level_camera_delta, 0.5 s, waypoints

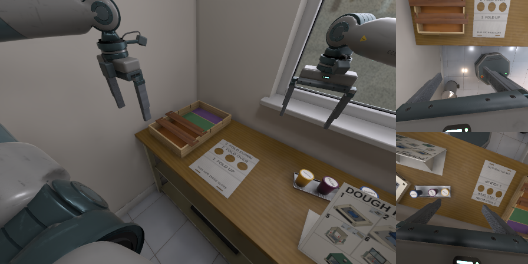R 375 304 448, 0 100 0, -82 0 57, 128. L -220 268 444, 0 100 0, 82 0 -57, 128. Base. Camera 653, 0 64 77, 100 0 0

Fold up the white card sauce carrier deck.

R498502504500500500500 L499502504500500500500 B500500500
